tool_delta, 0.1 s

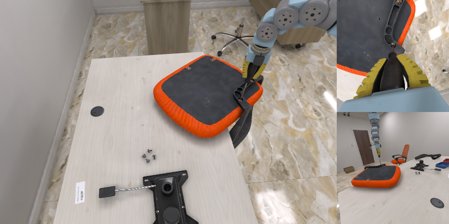R 338 608 683, -1 100 1, 98 1 -19, 17. Base. Camera 854, -1 78 63, 100 2 0

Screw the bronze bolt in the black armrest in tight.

R501498499498499500487 B500500500
